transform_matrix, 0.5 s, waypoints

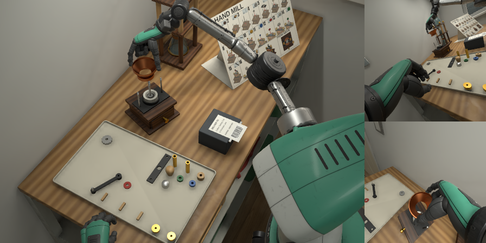R 624 -420 1116, 0 35 -94, 100 3 1, 56, tips 15 -3 125, 15 91 126, 7 45 63, -10 42 56, -22 42 51. L 564 85 969, 1 -55 -83, -41 76 -51, 16, tips 15 -32 124, 21 -62 125, 4 -62 125, -13 -63 122, -28 -65 109. Base. Camera 256 473 2004, 16 -61 -78, -97 -25 -1
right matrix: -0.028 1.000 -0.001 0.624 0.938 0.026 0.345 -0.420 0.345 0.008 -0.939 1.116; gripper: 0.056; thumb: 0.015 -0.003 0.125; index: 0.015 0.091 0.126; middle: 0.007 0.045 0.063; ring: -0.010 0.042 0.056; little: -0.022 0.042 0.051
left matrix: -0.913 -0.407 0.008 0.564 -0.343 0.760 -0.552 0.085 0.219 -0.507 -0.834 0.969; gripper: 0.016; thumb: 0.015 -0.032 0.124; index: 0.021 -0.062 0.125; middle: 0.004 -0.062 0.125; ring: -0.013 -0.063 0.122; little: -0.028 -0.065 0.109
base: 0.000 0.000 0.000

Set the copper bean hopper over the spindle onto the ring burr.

right matrix: 0.020 1.000 0.012 0.618 0.939 -0.023 0.343 -0.434 0.344 0.004 -0.939 1.040; gripper: 0.041; thumb: 0.015 0.008 0.128; index: 0.016 0.078 0.126; middle: 0.007 0.044 0.063; little: -0.021 0.042 0.051
left matrix: -0.913 -0.407 0.007 0.565 -0.343 0.760 -0.552 0.085 0.219 -0.507 -0.834 0.968
base: 0.000 0.000 0.001
